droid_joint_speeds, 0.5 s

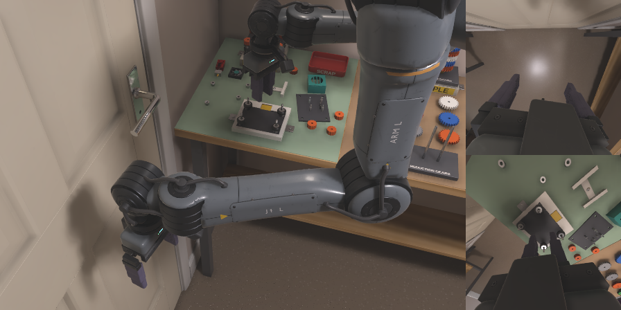R joints -8 4 -23 104 10 -95 31, 356 -131 98, -1 0 -100, -32 -95 0, 27. L joints -10 -6 31 101 -27 -90 -4, 331 380 71, 0 0 -100, 0 -100 0, 94. Torso joints 786. Base. Camera -23 729 852, 33 -61 -72, -88 -47 0

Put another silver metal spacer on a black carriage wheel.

[0.38, -0.19, 0.42, -0.63, -0.10, 0.21, -0.26, 0.71, 0.00, 0.00, 0.00, 0.00, 0.00, 0.00, 0.00, 0.00, 0.000, 0.000, 0.000, 0.000]
